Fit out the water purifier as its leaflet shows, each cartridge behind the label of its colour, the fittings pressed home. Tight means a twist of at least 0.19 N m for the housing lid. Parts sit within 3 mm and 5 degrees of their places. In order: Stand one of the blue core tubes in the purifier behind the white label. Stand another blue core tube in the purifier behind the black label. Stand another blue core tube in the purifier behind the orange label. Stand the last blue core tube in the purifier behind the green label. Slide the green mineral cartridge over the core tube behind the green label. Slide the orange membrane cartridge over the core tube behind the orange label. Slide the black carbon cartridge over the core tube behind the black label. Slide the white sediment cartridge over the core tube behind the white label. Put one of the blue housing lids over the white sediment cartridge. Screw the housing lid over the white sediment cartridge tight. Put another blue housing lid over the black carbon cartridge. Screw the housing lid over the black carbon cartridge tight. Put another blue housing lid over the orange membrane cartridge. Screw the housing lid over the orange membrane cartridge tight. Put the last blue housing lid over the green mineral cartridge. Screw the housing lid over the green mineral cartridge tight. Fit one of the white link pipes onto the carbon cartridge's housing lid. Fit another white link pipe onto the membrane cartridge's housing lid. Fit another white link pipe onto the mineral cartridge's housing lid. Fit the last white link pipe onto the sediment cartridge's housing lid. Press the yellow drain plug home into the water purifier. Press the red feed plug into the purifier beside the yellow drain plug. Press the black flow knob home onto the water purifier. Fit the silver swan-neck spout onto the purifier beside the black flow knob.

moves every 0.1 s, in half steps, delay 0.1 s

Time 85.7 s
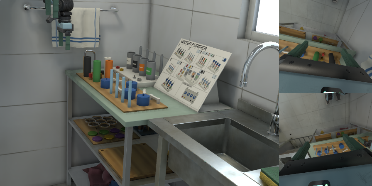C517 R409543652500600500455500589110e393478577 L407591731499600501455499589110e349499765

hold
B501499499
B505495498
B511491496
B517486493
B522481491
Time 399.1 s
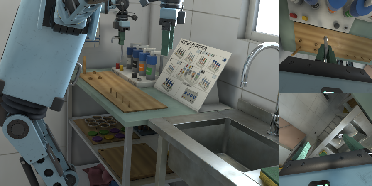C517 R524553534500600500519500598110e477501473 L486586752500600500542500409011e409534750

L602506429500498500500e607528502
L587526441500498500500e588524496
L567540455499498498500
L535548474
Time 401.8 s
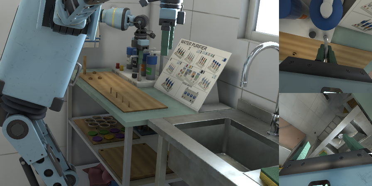C517 R524553534500600500519500598110e477502473 L506607737500600500545500410011e430545748

hold
L503514501
L503508501
L503506501
hold
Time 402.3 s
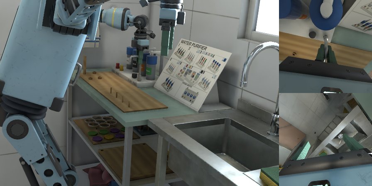C517 R524553534500600500519500598110e477502473 L506607737500600500544500410011e429545748

hold
L503502501
L503498501
L503496501
hold
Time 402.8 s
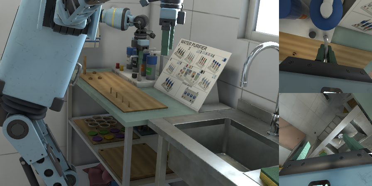C517 R524553534500600500519500598110e477502473 L506607737500600500544500410011e429545748

hold
L503498501
L503500501501500502519
hold
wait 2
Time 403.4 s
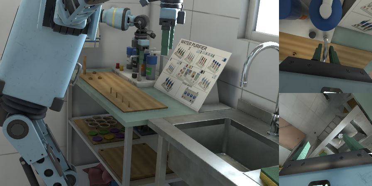C517 R524553534500600500519500598110e477502473 L507607737500600500544500410030e430545748

hold
hold
L500486500
L500466500
L500440500
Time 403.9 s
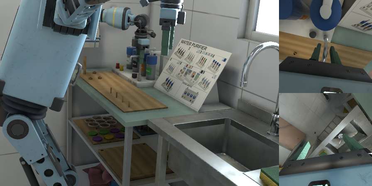C517 R524553534500600500519500598110e477502473 L506603737500600500544500410030e430544748

L497422497
L491422486
L481434471500500500540
L463450445
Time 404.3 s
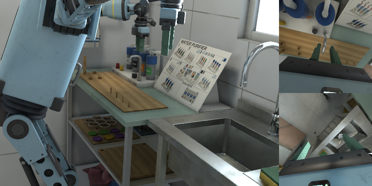C517 R524553534500600500519500598110e477502473 L504587734500600500544500410031e429540749

L449462425
L445474418
L449484425
L462492441
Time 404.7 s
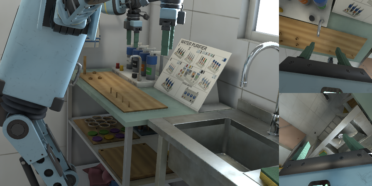C517 R524553534500600500519500598110e477502473 L493581718500600501544500410070e423538750

L473498461
L485498476
L493498488
L498500494
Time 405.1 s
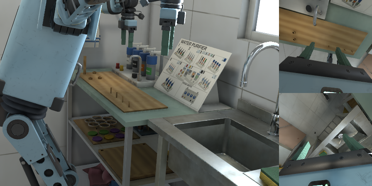C517 R524553534500600500519500598110e477502473 L489580712500600500545500410070e423538750

hold
hold
L500500500
hold
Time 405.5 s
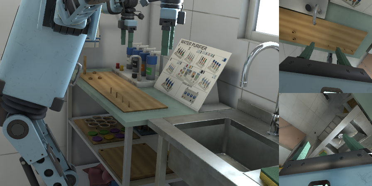C517 R524553534500600500519500598110e477502473 L489580712500600500545500410070e422538750

hold
hold
hold
hold
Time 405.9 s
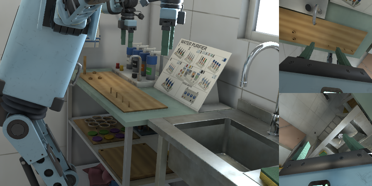C517 R524553534500600500519500598110e477502473 L489580712500600500544500410070e422538750

done
